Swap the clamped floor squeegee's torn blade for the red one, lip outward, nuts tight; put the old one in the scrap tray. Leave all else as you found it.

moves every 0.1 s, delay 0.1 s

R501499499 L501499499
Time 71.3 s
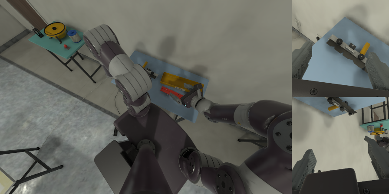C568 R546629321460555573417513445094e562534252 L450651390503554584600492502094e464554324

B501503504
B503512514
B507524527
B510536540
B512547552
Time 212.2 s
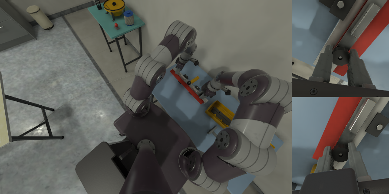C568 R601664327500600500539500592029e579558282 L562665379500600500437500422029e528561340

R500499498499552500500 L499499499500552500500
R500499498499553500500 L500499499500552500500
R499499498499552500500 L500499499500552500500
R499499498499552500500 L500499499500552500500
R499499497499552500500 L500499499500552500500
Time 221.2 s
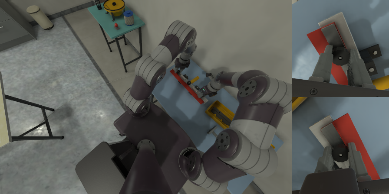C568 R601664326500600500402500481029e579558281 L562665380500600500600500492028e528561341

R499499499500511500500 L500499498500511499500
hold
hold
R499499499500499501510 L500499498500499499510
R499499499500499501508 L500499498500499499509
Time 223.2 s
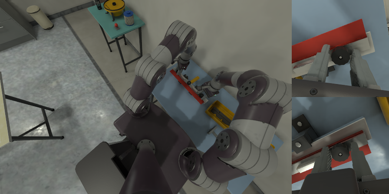C568 R601664327500600500541500409037e579559282 L562665380500600500485500599037e528561341

R500499499501448500500 L499500499500448499500
R500500499501448500500 L500499499500448499500
R499499499500448500500 L500498499500448500500
R500499499500448500500 L500499499500448500500
R500499499500448500500 L499500499500448500500
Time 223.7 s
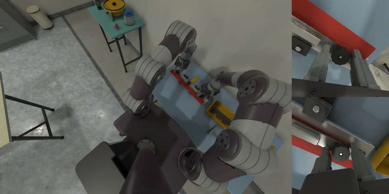C568 R601664327500600500599500484037e579559282 L562665380500600500409500542037e528561341

R500500498500448500500 L499499498500448500500
R499499498500448500500 L500498499500448499500
R499499499500448500500 L500499499500448499500
R500499499500448500500 L499499499500448500500
R500499499500449500500 L500499499500449500500
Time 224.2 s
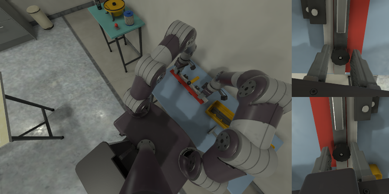C568 R601664327500600500568500573037e579559282 L562665380500600500415500448037e528561341

R500499499500448501500 L500499499500448500500
R500500499501452501500 L500499499500452500500
R500499499501470500500 L500499499500470499500
hold
R499499499 L499499499500499500500
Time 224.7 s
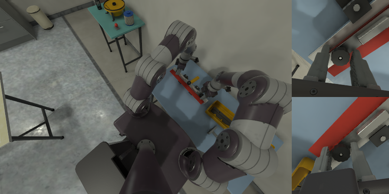C568 R601664327500600500499500600037e579559282 L562665380500600500474500403037e528561341

R499500499500500500481 L499499499500500500481
hold
hold
hold
R500499498500504500500 L500499499500504500500
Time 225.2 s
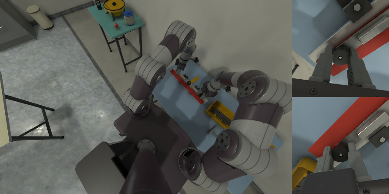C568 R601664327500600500499500600029e579559282 L562665380500600500474500403028e528561341

R500499498500522500500 L500499499500522500500
R500499498500541500500 L500499499501541500500
R500499498500550500500 L500499499501550500500
R500499498499553500500 L500499499501552500500
R500499498499553500500 L500499499501552500500
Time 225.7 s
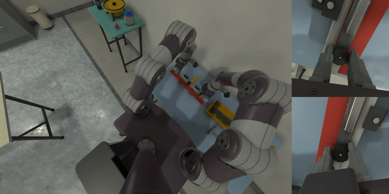C568 R601664327500600500547500588029e579559281 L562665379500600500430500428028e528561341

R500499498499553500500 L500499499501552500500
R499499498499552500500 L500499499501552500500
R499499497499552500500 L500499499501552500500
R499499497499552500500 L500499499500552500500
R499499497499552500500 L500499499500552500500
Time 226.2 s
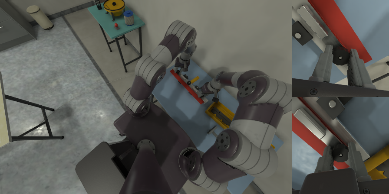C568 R601664327500600501600500499029e579559281 L562666379500600500404500528028e528561341

R499499497499552500500 L500499499501552500500
R499499497499552500500 L500499499501552500500
R499499497499552500500 L500499499500552500500
R498499497499552500500 L500499499501552500500
R498499498499551500500 L500499499501552500500
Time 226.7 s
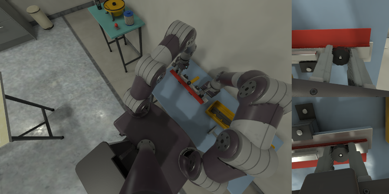C568 R601664327500600501554500416029e579559281 L562666380500600500470500596028e528561341

R498499498499550500500 L500499499500550500500
R498499498499542501500 L500499499500542500500
R498499498499533501500 L500499499501533500500
R498499498499529500500 L500499499500529500500
R498499498499528500500 L500499499500528499500
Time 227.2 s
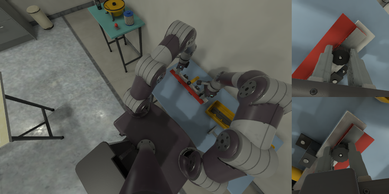C568 R601664327500600501480501402029e579559281 L562666380500600500546500589028e528561341

R498499498499528501500 L500499499500528499500
R499499498500526501500 L500499499501527500500
R500499498500517500500 L500499499501518500500
hold
hold
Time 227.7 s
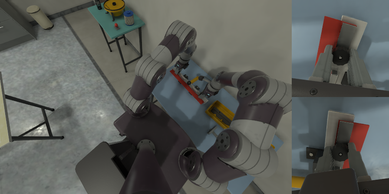C568 R601664327500600500443500418028e579559281 L562666380500600500577500564029e528561341

hold
R500499498499514500500 L500499499500515500500
R500499498499527500500 L500499499500528500500
R499499498500532500500 L500499499501532500500
R499499498500532500500 L500499499501531500500
